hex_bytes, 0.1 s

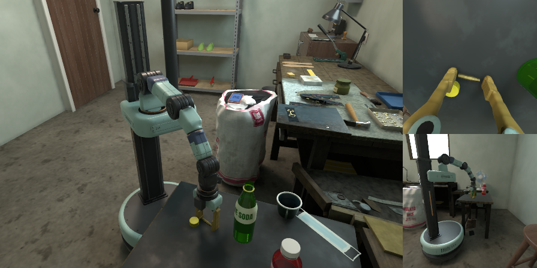R 20 655 576, 0 100 0, 72 0 -69, 53. Camera 1167, 0 49 87, 100 0 0

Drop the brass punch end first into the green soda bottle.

8018008008008007FF788
